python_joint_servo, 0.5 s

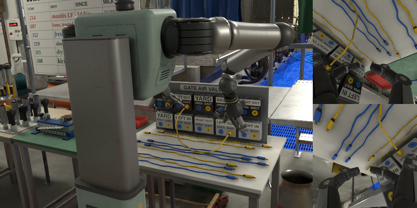R joints 87 38 -117 102 -61 -26 108, 550 -234 136, 29 -13 -95, 70 70 12, 22, tips 0 -21 129, 23 98 134, 0 19 131, -23 103 129. L joints 90 30 -108 110 -76 -25 122, 524 146 200, 30 10 -95, -65 74 -13, 22, tips 0 21 129, 23 -102 130, 0 -19 131, -23 -103 129. Torso joints 861. Base. Camera -842 -633 668, 83 49 -27, 50 -87 -6
right.servo_j([1.523, 0.658, -2.035, 1.779, -1.070, -0.459, 1.892])
right.gripper.move(0.022)
right.move_thumb(0.000, -0.021, 0.129)
right.move_index(0.023, 0.098, 0.134)
right.move_middle(0.000, 0.019, 0.131)
right.move_ring(-0.023, 0.103, 0.129)
left.servo_j([1.565, 0.515, -1.883, 1.914, -1.319, -0.433, 2.137])
left.gripper.move(0.022)
left.move_thumb(0.000, 0.021, 0.129)
left.move_index(0.023, -0.102, 0.130)
left.move_middle(0.000, -0.019, 0.131)
left.move_ring(-0.023, -0.103, 0.129)
torso.move(0.861)
base.move(0.000, 0.000, 0.000)

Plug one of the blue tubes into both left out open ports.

right.servo_j([1.506, 0.660, -2.017, 1.729, -1.208, -0.450, 2.208])
right.move_index(0.023, 0.103, 0.129)
right.move_middle(0.000, 0.020, 0.131)
right.move_ring(-0.023, 0.104, 0.128)
left.servo_j([1.664, 0.450, -2.029, 1.825, -1.332, -0.303, 2.481])
torso.move(0.855)
